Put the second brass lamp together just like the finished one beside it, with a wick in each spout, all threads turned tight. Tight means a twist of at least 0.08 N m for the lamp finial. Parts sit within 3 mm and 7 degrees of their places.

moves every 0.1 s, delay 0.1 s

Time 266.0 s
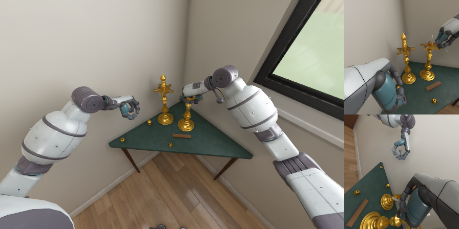C548 R525618384499595531402493519000t524548633i527567636m509556579e615616288 L450626362537593493482500402000t524454633i527429635m509445593e362622254 E506548

R507503528505501498500
R504508515503501498500
R501507505
R500503501
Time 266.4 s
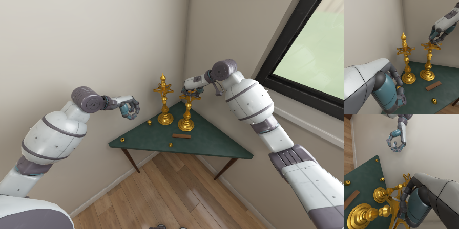C548 R528618396503593537402495520000t524548633i527567636m509556579e612614292 L450626361537593493482500402000t524454633i527429635m509445593e362621254 E506548

R500502500501500500500
hold
hold
hold
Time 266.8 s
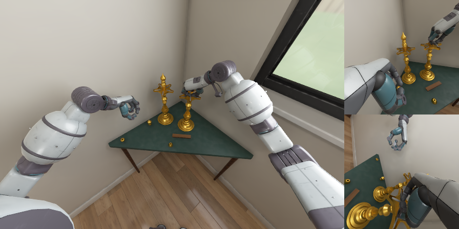C548 R528619397503592538402495520000t524548633i527567636m509556579e612614292 L450626361537593493482500402000t524454633i527429635m509445593e362621254 E506548

R498504499
R497509498
R498509498
R500506499
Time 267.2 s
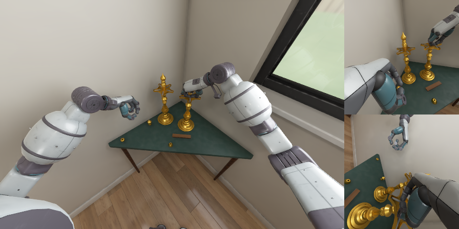C548 R527621396503593538402496520000t524548633i527567636m509556579e612615291 L450626361537593493482500402000t524454633i527429635m509445593e362621254 E506548

R500503499
R500502498t501505498i501495498
Rt500502499i500498499
Rt500499500i500501500
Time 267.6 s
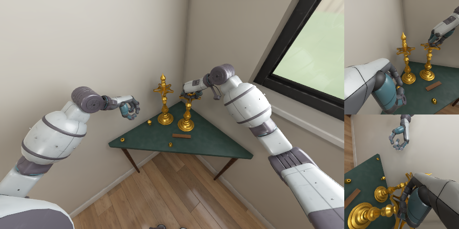C548 R527622395503592538402495520000t524548633i527567636m509556579e612616290 L450626361537593493482500402000t524454633i527429635m509445593e362621254 E506548

hold
Rt500499500i500501500
Rt500498500i500501500
Rt500498500i500502500
